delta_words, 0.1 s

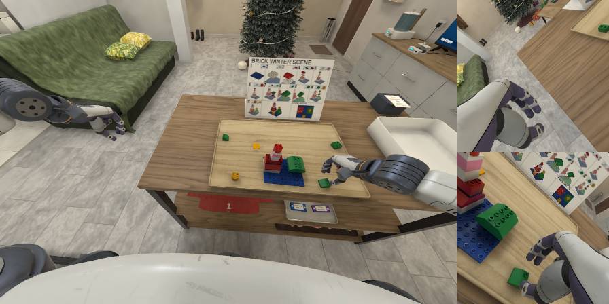R 378 500 284, 0 100 0, 0 0 100, 34, tips 15 23 124, 24 72 125, 6 72 125, -10 40 66, -21 39 59. L -391 375 380, 0 100 0, -26 0 -97, 16, tips 15 -31 124, 24 -62 126, 6 -62 125, -10 -40 66, -22 -39 60. Base. Head 5 51. Camera 1366, 0 78 63, 100 0 0

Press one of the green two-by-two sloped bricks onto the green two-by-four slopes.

R right 4 down 4 near 3 tipaway 0 open 4t500498500i500501500m500501500r500500501l500500501 L right 0 tipaway 0 close 1t500500500m500499501r500500500l500499500 B500500500
